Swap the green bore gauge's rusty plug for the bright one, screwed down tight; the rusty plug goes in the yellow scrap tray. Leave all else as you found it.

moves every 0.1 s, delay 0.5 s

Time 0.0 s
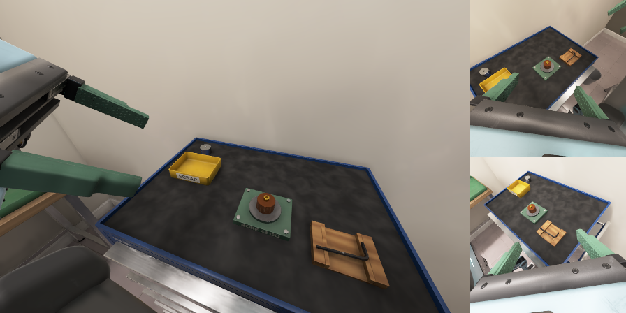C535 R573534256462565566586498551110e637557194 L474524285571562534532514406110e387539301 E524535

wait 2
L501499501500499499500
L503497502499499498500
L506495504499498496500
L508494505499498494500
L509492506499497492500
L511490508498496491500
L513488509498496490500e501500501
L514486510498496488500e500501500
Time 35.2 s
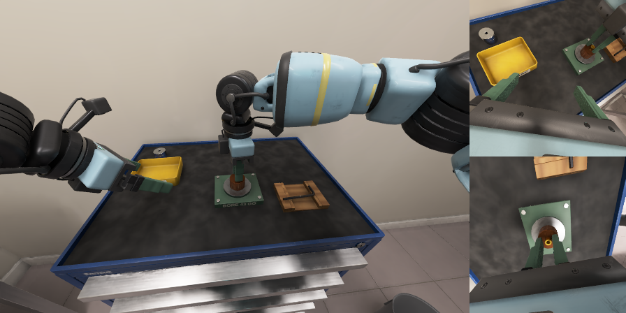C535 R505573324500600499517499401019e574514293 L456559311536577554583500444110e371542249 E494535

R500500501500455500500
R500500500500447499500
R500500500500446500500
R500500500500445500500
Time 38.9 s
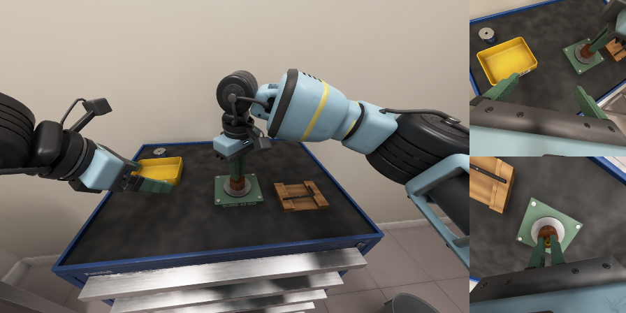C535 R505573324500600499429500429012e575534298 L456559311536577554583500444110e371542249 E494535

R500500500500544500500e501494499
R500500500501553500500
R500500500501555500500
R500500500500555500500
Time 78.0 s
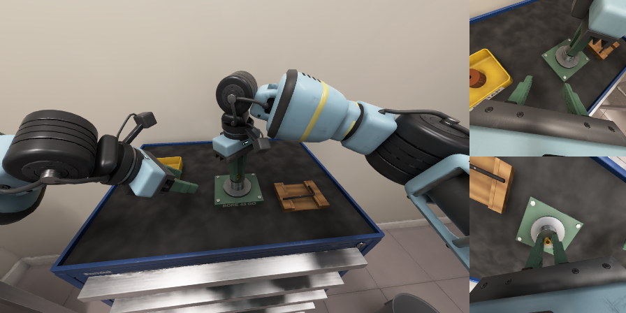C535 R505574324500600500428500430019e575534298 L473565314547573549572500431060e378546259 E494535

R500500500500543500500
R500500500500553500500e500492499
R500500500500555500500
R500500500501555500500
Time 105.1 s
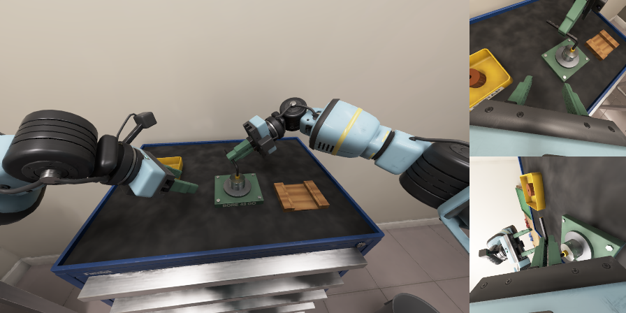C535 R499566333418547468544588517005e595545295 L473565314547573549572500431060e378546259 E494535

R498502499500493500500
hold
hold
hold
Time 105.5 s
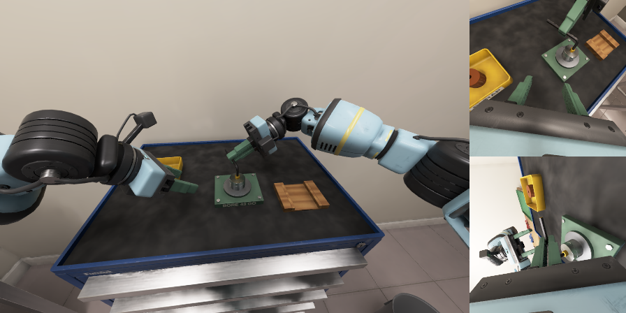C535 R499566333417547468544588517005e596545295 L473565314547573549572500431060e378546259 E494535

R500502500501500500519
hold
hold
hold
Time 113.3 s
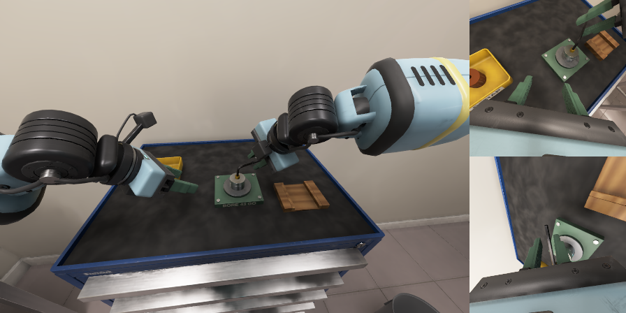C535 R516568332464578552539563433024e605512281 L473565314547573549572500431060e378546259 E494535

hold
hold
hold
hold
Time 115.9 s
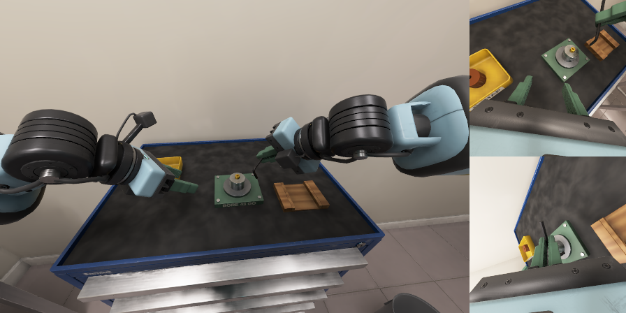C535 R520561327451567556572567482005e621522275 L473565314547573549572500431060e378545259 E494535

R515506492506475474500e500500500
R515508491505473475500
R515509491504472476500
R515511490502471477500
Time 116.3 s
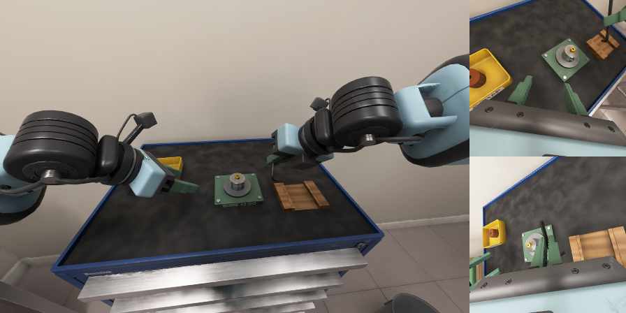C535 R527562324466579551594530517005e619517274 L473566314547573549572500431060e378546259 E494535

R515513489500470478500
R516514489499470478500e503500497
R516514490500470478500e501498497
R516513490500470478500
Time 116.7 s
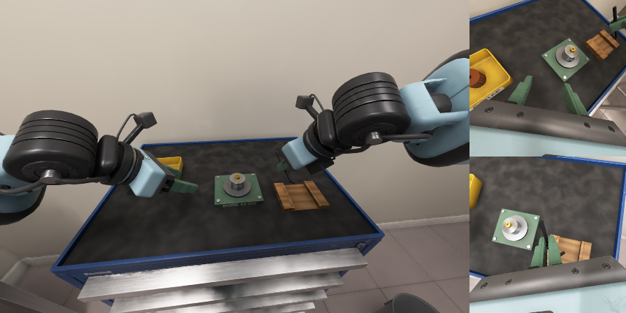C535 R533565320478585549584491553005e619516273 L473565314547573549572500431060e378546259 E494535

R515512490499471479500
R513510492499476482500
R510508494500481487500
R505504497500490493500
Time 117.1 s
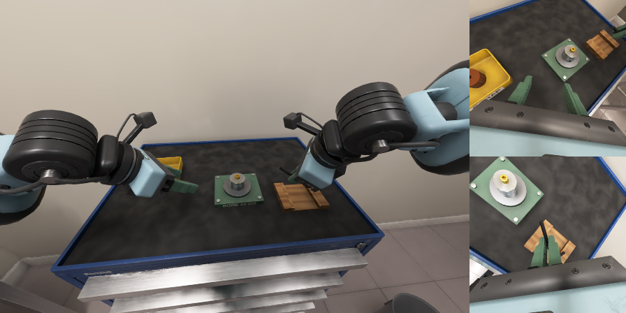C535 R540570316487590542546468583005e621517272 L473565314547573549572500431060e378546259 E494535

R501501499500497497500
hold
R500500500
R500501500
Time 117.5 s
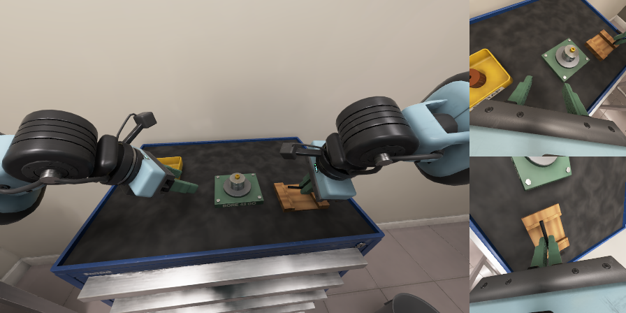C535 R547575312498592538497462592005e621517271 L473565314547573549572500431060e378546259 E494535

R499508503500500501500
R499516506
R499516506500500501500
R499512504e500503502
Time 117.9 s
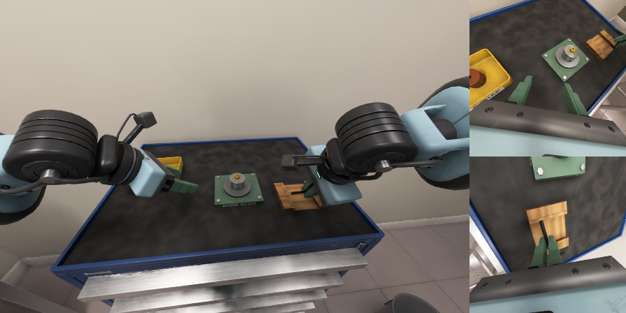C535 R548576311500592538486462591005e621517272 L473565314547573549572500431060e378546259 E494535

R499508503e500500501
R500506503500500500510
R500503502500500500508
hold
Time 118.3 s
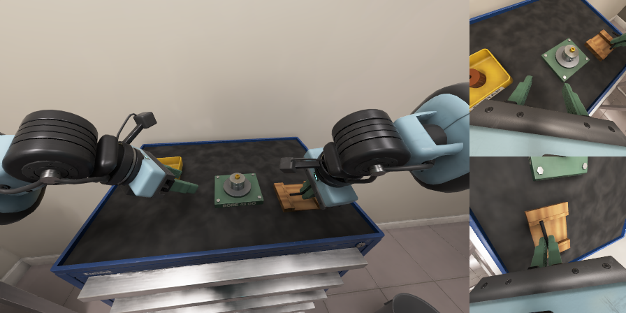C535 R548580312500592538486462591005e621519273 L473565314547573549572500431060e378546259 E494535

R500500500
hold
hold
R500494497 L493495499
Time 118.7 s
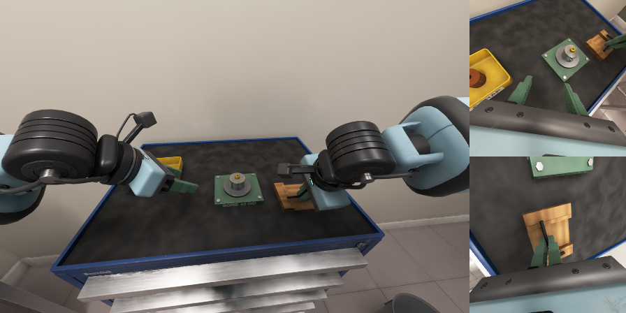C535 R547584314499592538487462591008e621520274 L473565314547573549572500431060e378545259 E494535

R500487495500500500517 L485490499
R500478493 L482487498
R502471494501500501540 L483487498
R508465502505500501540e512504490 L483487499
R515461510509500501500e515509488 L483487499
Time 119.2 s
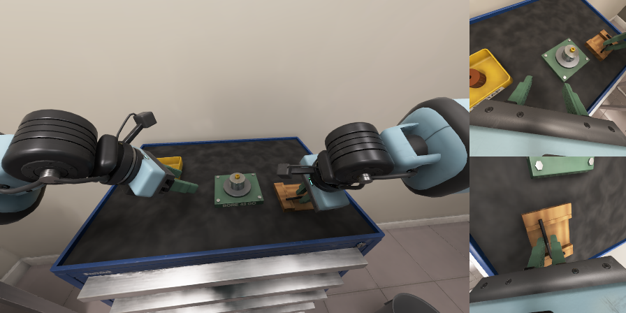C535 R547584314499592538487462591013e621520274 L473565314547573549572500431060e378545259 E494535

R519461516511501501500e517510487 L483487498
R520461517512501501500e515507486 L483488498
R517468515511500501500 L483488498
R512476511508500501500 L484488499
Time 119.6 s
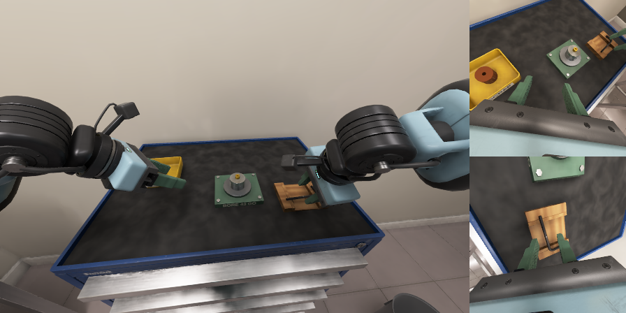C535 R548573312498592540487460591051e624519270 L466560313547573549572500431060e374544252 E494535

R506487506504500500500 L490492500
hold
L500501500
hold
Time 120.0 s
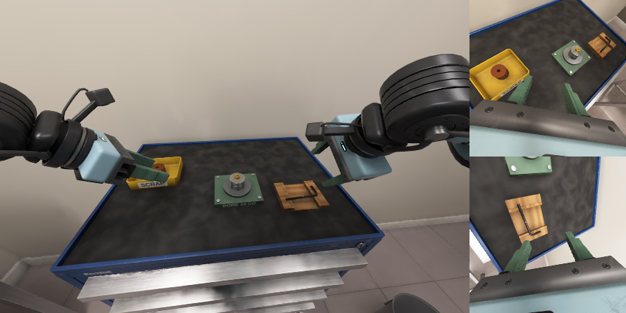C535 R555558317497585553488447584070e629521265 L459555312547573549572500431060e371542248 E494535

hold
L500500500
hold
hold
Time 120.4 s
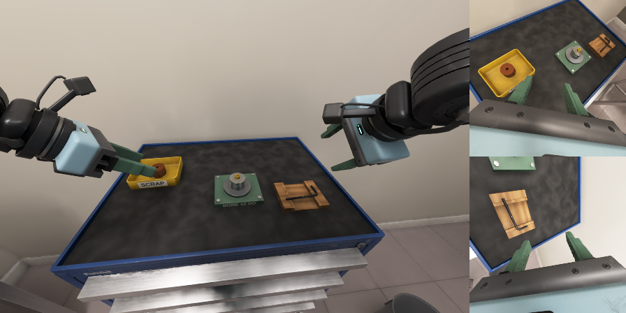C535 R558552320496581559488441580070e631522263 L454551312547573549572500431060e369542246 E494535

hold
hold
hold
hold
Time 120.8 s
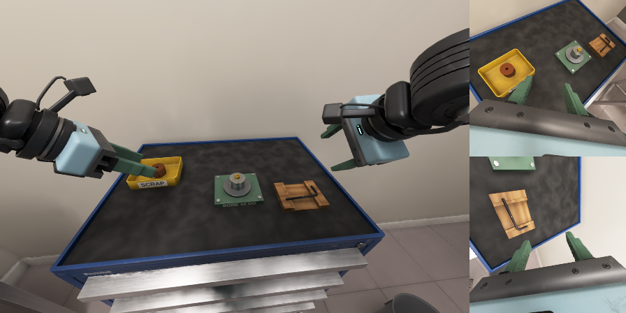C535 R558552320496581559488441580070e631522263 L454551312547573549572500431060e369542246 E494535

hold
hold
hold
hold
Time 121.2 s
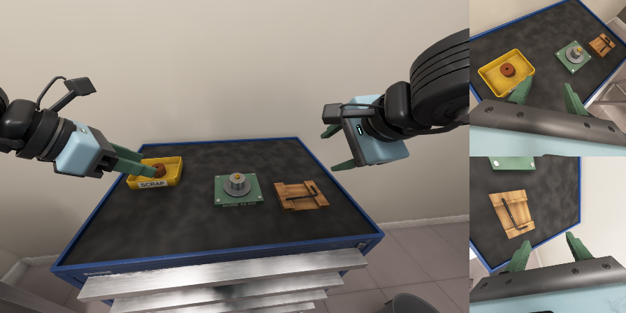C535 R558552320496581559488441580070e631522263 L454551312547573549572500431060e369542246 E494535

done
